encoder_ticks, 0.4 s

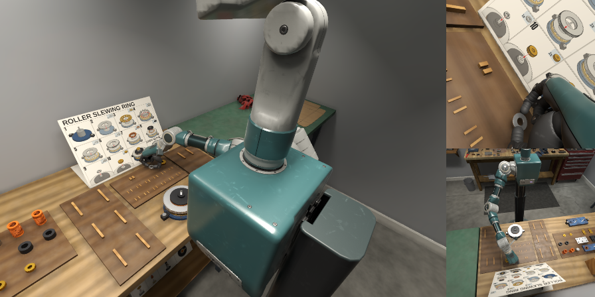R joints 45 29 -45 60 59 -49 -18, 681 -179 18, 1 0 -100, 86 51 1, 11, tips 18 28 107, 18 64 108, 6 43 66, -9 41 59, -21 40 54. Torso joints 818. Base. Camera -78 294 757, 49 -66 -57, -75 -65 11
2560,2383,1539,2733,2719,1492,1841,11,18,28,107,18,64,108,6,43,66,-9,41,59,-21,40,54,818,0,0,2048

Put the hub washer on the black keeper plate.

2457,2508,1544,3034,2640,1440,2036,0,17,32,105,19,59,106,6,44,64,-10,42,58,-21,41,52,819,0,0,2048
